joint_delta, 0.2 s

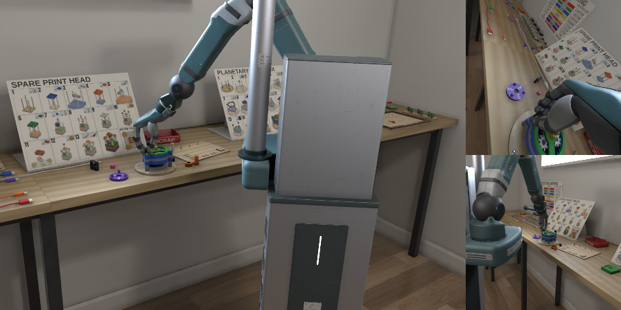R joints -74 25 120 -3 0, 192 507 84, 0 0 -100, 28 96 0, 6, tips 16 35 124, 24 55 125, 6 58 125. Torso joints 610. Base. Camera -1191 221 558, 94 1 -33, 2 -100 4

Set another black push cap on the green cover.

R499500500500501498t500499500i500501500m500501500 B500500500
